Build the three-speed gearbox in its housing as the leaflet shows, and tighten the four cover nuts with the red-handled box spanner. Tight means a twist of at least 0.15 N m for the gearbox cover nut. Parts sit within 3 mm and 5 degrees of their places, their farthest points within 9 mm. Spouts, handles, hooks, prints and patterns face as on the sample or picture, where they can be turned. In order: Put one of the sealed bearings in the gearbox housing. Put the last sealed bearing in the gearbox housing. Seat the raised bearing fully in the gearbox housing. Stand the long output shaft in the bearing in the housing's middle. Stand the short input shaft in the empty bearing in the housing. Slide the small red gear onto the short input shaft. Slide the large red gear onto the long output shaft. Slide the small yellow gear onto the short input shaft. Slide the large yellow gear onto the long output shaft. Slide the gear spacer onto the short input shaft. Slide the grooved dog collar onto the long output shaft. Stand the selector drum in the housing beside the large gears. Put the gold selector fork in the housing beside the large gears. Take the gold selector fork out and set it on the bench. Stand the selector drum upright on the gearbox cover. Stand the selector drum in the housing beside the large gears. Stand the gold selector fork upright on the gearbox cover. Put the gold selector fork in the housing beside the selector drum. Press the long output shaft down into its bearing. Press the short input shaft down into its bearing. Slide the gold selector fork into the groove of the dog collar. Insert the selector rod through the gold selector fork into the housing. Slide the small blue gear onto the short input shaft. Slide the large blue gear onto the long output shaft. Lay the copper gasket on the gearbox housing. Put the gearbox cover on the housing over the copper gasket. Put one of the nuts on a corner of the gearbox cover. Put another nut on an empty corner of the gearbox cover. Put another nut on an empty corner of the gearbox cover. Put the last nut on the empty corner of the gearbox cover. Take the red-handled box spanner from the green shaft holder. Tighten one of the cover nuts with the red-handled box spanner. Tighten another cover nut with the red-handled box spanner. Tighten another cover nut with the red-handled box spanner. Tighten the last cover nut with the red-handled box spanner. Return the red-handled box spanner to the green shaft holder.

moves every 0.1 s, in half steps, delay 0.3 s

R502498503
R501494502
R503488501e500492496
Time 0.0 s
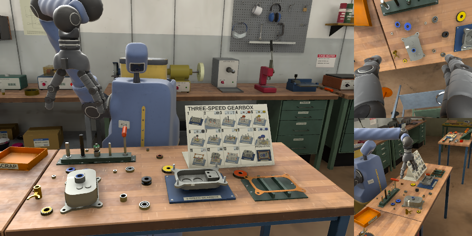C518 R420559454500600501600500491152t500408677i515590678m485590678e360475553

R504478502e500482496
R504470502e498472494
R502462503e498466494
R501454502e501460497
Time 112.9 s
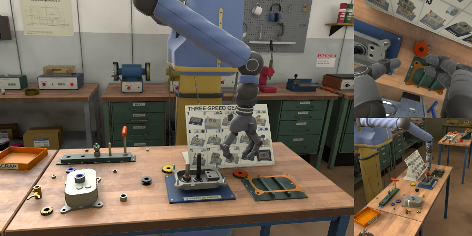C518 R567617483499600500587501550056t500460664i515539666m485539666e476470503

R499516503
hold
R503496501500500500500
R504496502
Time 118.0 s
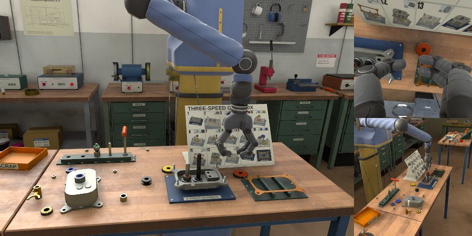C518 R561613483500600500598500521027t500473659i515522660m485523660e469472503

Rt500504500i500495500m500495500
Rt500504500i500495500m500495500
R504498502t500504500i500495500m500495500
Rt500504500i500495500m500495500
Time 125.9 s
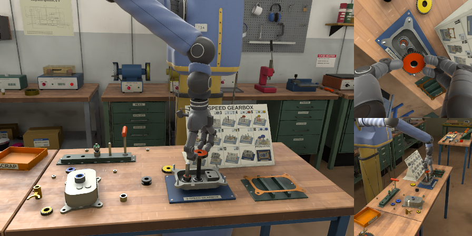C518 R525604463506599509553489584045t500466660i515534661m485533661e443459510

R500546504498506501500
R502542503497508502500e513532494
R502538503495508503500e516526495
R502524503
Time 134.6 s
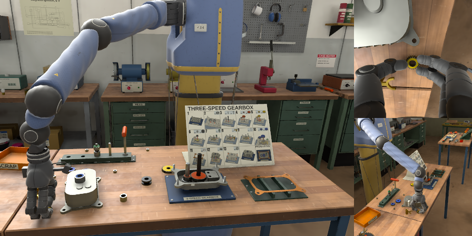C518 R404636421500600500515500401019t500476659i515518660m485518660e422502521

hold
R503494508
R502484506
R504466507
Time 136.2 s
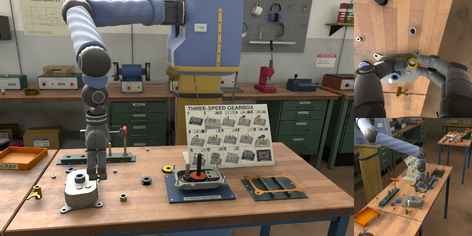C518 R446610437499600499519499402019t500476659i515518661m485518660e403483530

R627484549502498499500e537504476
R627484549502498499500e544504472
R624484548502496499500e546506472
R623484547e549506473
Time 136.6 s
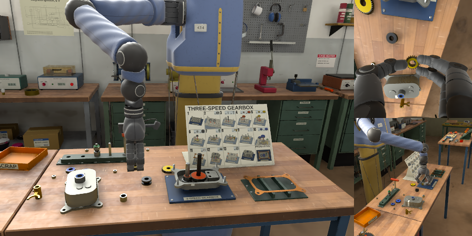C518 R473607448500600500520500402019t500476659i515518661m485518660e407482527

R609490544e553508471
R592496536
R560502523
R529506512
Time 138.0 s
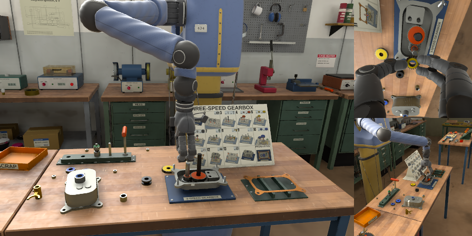C518 R510606462500600501522501402019t500476659i515518661m485518660e424485517

hold
R511498502498498501500
R518500502
R523502502
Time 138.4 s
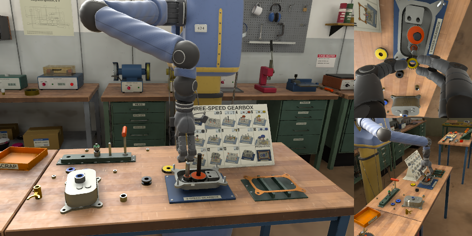C518 R510606461500600501522501402019t500476659i515518661m485518660e424485517

R520502501
R513502501
R506504501
R502506503
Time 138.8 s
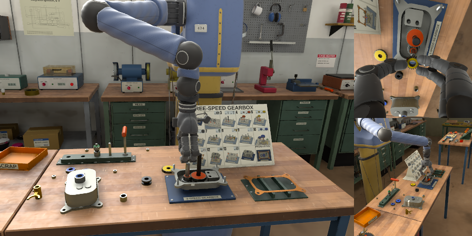C518 R513607461500600500523500403019t500476659i515518661m485518660e426485516

R502508503
R501508502
R503506501
R502502503
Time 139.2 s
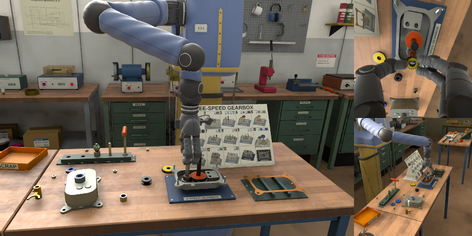C518 R514608461500600500523500403019t500476659i515518661m485518660e428486516

R502500503
R501498502
hold
R501500502
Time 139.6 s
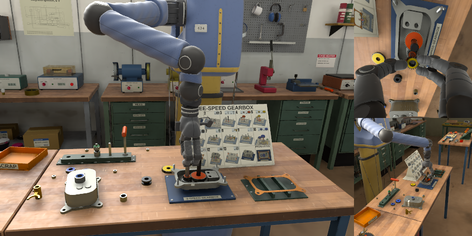C518 R515610461500600500523500403019t500476659i515518661m485518661e428487516

R502516503
R502534503e507518500
R501542502
R503540501
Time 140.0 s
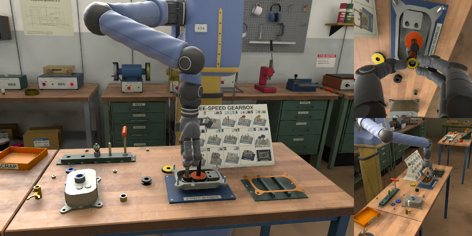C518 R514611461500600500523500403019t500476659i515518661m485518661e428488516

R502532503497502499500
R501516502
hold
hold
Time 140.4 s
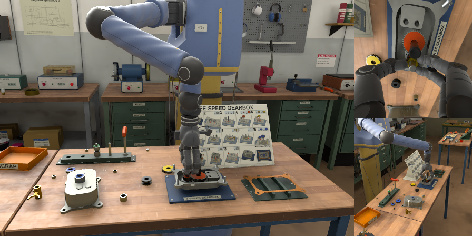C518 R515619461500600501523501403019t500476659i515518661m485518661e430492515

hold
Rt500507498i500494497m500494497
Rt500502499i500498499m500498499
Rt500499500i500501500m500501500
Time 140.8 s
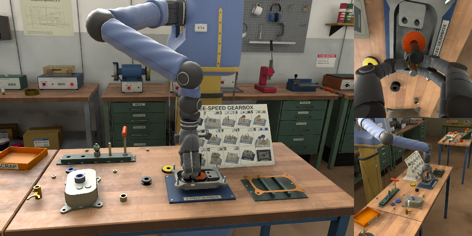C518 R515622461500600499522499402019t500476659i515518660m485518661e430494516

Rt500498499i500503500m500503500
Rt500496500i500504500m500504500
R502498503t500495500i500505500m500505500
Rt500489501i500513500m500513500
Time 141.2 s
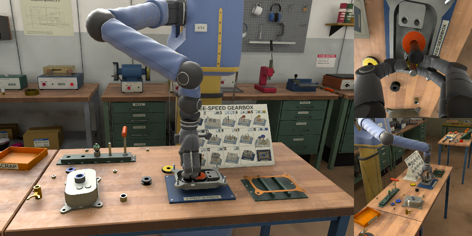C518 R514622461500600499522499402020t500475659i515517660m485517661e430494516

Rt500489502i500515502m500515502
Rt500493502
hold
hold
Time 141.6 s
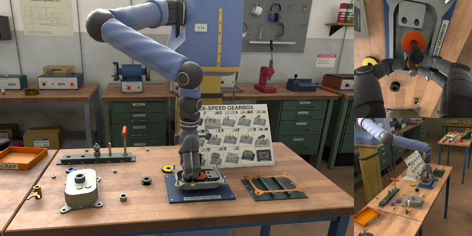C518 R514622461500600499522499402032t500469659i515524661m485524661e430494516

hold
R504494502
R504482502
R502462503
R499432503500498500500e492464498
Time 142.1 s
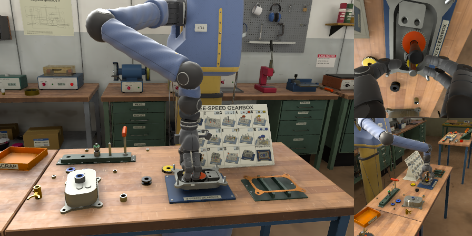C518 R514622461500600499522499402051t500462661i515536662m485536662e430494516

R492412505500490500500e484450501
R460428526503466501500e453454519
R425466551503440501500e426466533
R415506579501420502500e415484545
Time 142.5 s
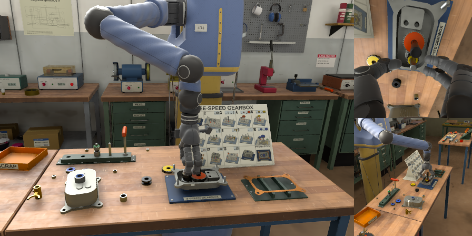C518 R515614461501600499523499403051t500462661i515536662m485536662e428489516

R431532597501408502500e427500545
R459556603501402502500e448508534
R484580601501406502500e473526520
R501586578501426502500e495542508
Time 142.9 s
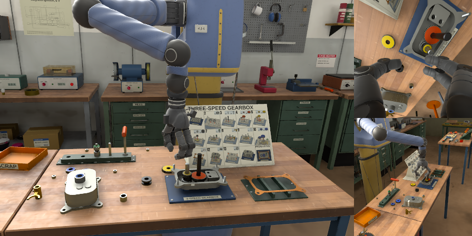C518 R501606471500600500559499419051t500462661i515536662m485536662e414481523

R506580551503450501500e507538500
R506562527503474501500
R502530511500492500500
R500508504
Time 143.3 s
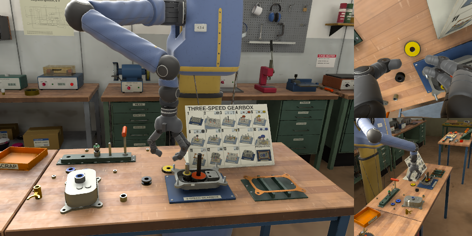C518 R496621490500600499596500472051t500462661i515536662m485536662e407485527

hold
hold
hold
hold
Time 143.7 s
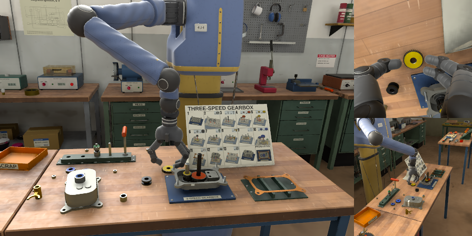C518 R496631494500600500599500484051t500462661i515536662m485536662e408490527

hold
R503506501
R504514500
R504518500
R502516499
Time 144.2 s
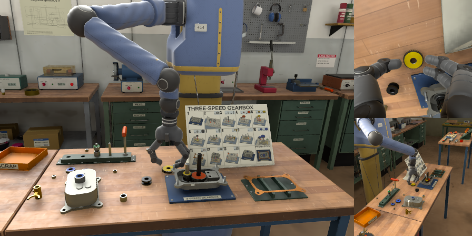C518 R496631494500600500599500484051t500462661i515536662m485536662e408490527

R501510502
R502504503
hold
hold
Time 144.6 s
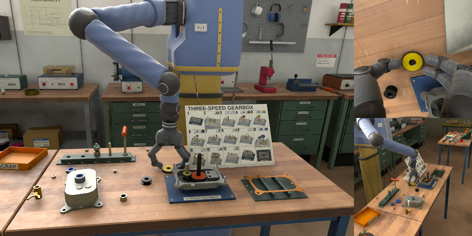C518 R497635493500600501599500484051t500462661i515536662m485536662e410493527

hold
Rt500506498i500495498m500495498
hold
R501496502t500505498m500496498
Ri500496499m500496499
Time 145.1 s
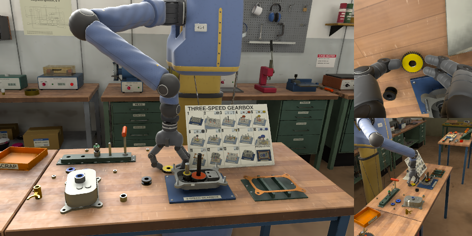C518 R497635493500600500599500484051t500463661i515536662m485536662e410493527

Rt500496500i500499499m500494499
Rm500498500
Rt500507498i500497499m500498499
hold
Rt500508498
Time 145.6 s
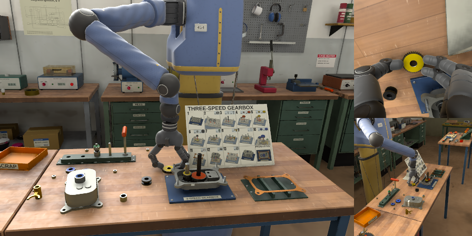C518 R497635493500600500599500484041t500467659i515531660m485530660e410493527

Rm500496499
Ri500495498m500495498
Rt500506498
Ri500494498
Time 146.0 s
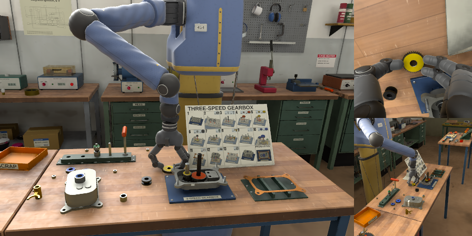C518 R497635493500600500599500484041t500468659i515531660m485531661e410493527

hold
Rt500507498m500494498
hold
Rt500508497i500493497m500493497
hold
Rt500509497i500492497m500492497
hold
Rt500510496i500491497m500491496
hold
R501492502t500511495i500490496m500490496
R501480502
R504456500499510498500t500513495i500489496
R508426495500526500500e489468502
R516400480500544500500e495452496
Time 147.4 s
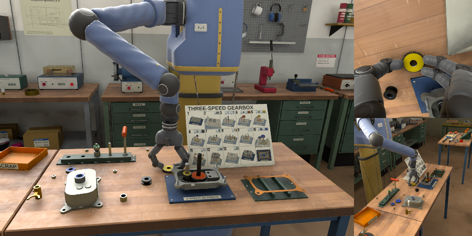C518 R496635493500600500599500484040t500468659i515531660m485531660e409493527

R528390465500560500500t500514494i500488496m500489496e510456489
R539390446500572500500e520460483
R548400434500578500500t500515493i500487495m500488495e539464472
R554418425501576502500e560458461
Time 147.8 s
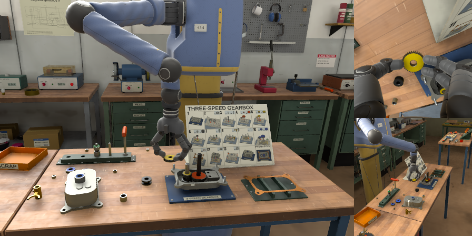C518 R498618490501600500592499461040t500468660i515531660m485531660e408486527

R562428412500572500500e575450454
R561454413500560500500
R551478424500542500500e572474463
R535504451500526500500
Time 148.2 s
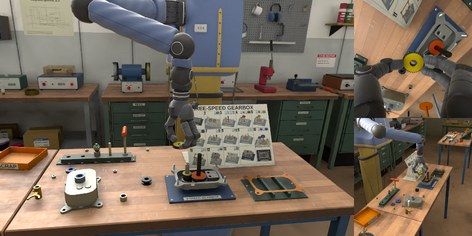C518 R509599475500600500557500417040t500468660i515531660m485531660e415476521

R518508476e529492486
R503510498497502499500e507500496
R499502503
hold
